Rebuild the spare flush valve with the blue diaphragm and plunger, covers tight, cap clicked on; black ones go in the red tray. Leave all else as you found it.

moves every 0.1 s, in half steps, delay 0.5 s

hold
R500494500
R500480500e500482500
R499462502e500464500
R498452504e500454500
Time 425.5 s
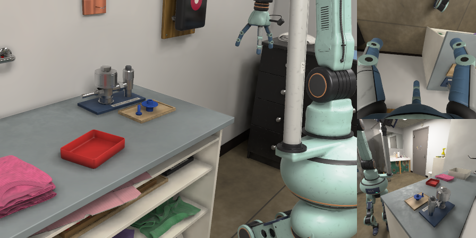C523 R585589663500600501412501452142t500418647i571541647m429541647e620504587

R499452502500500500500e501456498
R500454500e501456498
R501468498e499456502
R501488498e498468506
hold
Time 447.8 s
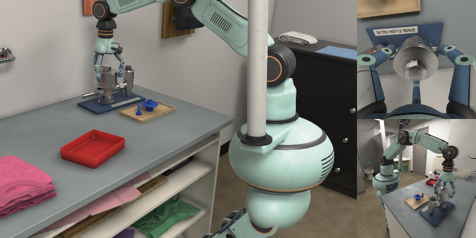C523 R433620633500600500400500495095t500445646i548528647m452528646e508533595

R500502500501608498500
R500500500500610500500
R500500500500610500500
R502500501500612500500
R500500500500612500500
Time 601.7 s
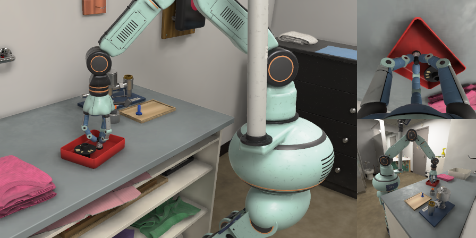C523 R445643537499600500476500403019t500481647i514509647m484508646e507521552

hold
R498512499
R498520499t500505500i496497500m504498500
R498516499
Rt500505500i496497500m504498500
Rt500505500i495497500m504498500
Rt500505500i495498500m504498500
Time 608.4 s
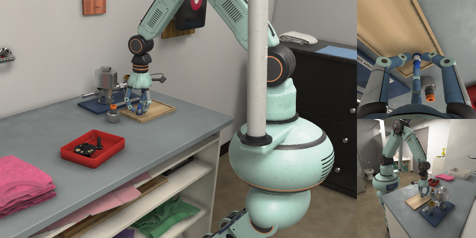C523 R470645610500600500476500403027t500478647i519511647m481511646e520515587

Rt500505500i495497500m504498500
hold
Rt500505500i495497500m504498500
Rt500505500i495497500m504498500
Rt500505500i495497500m504498500
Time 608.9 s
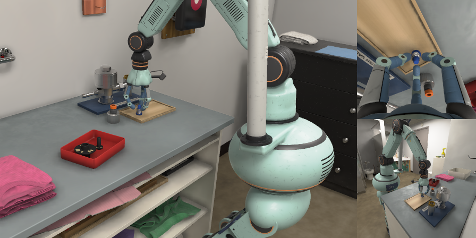C523 R469642610500600500476500403027t500478647i519511647m481511646e521513587

Rt500505500i495497500m504497500
Rt500500499i499500500m504497500
R500500500t500499499i500500499m502499500
Rt500507497i492495495m505497497
Rt500509497i490494494m507496495
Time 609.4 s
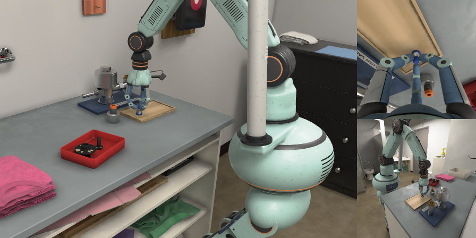C523 R469642610500600500476500403015t500485647i513507647m486508647e521513587

Ri489494495m508496495
Rt500508496i489493494m509495495
Rt500509496i488492493m510494494
Rm511494494
hold
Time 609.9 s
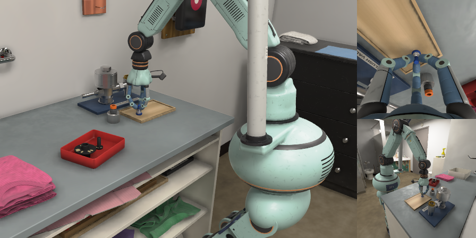C523 R469641610500600500476500403008t500488646i510506647m490506646e521513587

R500498500
R498484499
R497464501
R498438506
R497420514
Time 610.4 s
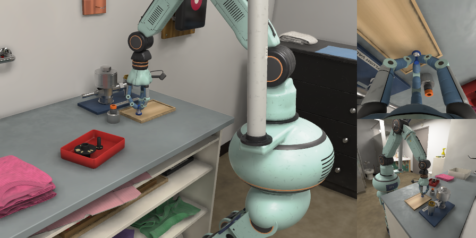C523 R469641610500600500476500403007t500489646i509506647m490506646e521513587

R488416536
R478426560t500511495i486491492m512494493
R472436579t500509495i488492493m511495494
R470444585t500510495i486491492m512494493
R468456590i487492492
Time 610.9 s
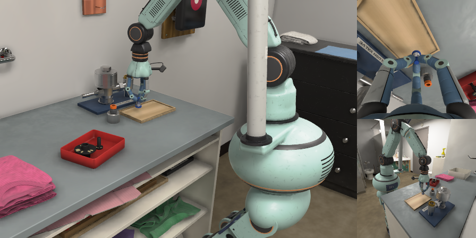C523 R469629611500600500476500403007t500489646i509506647m490506646e527508584

R466470594t500509496i488492493m511494494
R466482599t500510495i486491492m512494493
R468494595t500512494i485490491m514493492
R471504581t500513493i483489489m515492491
R478512560
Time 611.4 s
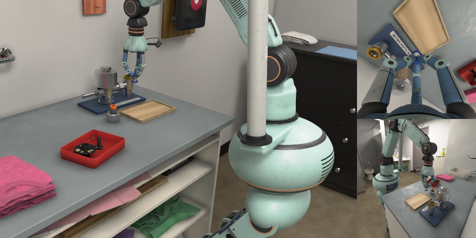C523 R462612631500600500476500403007t500489646i509506647m490506646e527510591

R486522533
R495530511t500509495i488492493m511495494
R499522502
hold
hold
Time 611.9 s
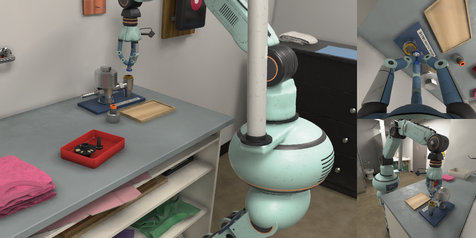C523 R454611654500600500476500403006t500489646i509506647m490506646e519525603

hold
hold
R501502498t499510494i487491491m512494493
R502506501i486491491
R502510501t499511495
R502512501t499511495m513495493
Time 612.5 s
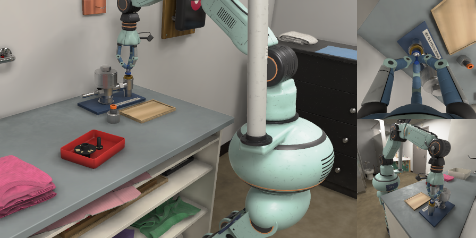C523 R453615656500600500476500403007t500489646i509506647m490506646e518527604

R500512500
R500512500
R500512500
R500514500t499512494i485490490m514493492
R500516500t499513492i483489488m516492490
R500518500t499515492i481488487m518491489
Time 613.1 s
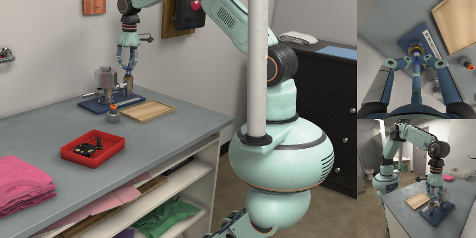C523 R454617656500600500476500403006t500489646i509506647m490506646e518528604

R500518500t499514492
R500518500t499514492
R500514500t499514492m517492490
R500510500
hold
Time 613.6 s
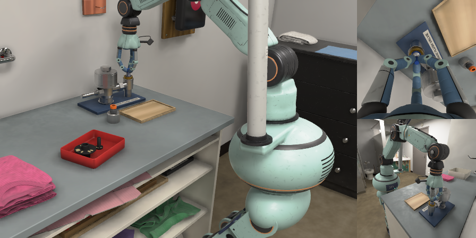C523 R454619656500600500476500403006t500490646i509507647m490506646e517528605

hold
R500506500t499507496i490494494m509496495
R500502500t500499500i499500500m501500500
Rt500498500i502501500m498501500
Rt500496500i504502500m496502500
Rt500493500i507504499m493504500
Rt500492500i507503499m493504500
Ri505501500m497502500
Rt500498500
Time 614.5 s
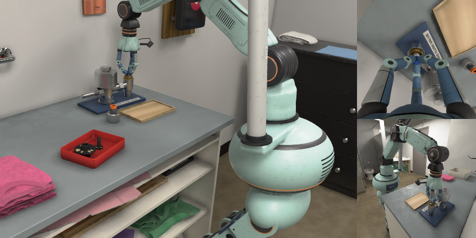C523 R454621656500600500476500403008t500488646i510507647m489507646e517529605

hold
hold
R500482500t500495500i504503500m495502500
R500464500
R499450493i504502500
